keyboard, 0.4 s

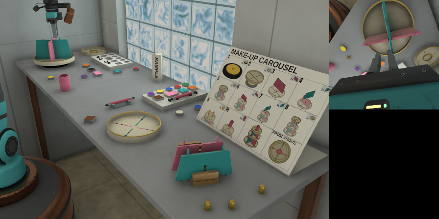R -579 346 1653, 0 100 0, -13 0 99, 19. Base. Camera 516, 0 43 90, 100 0 0

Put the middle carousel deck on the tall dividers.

> d65 f8 s93
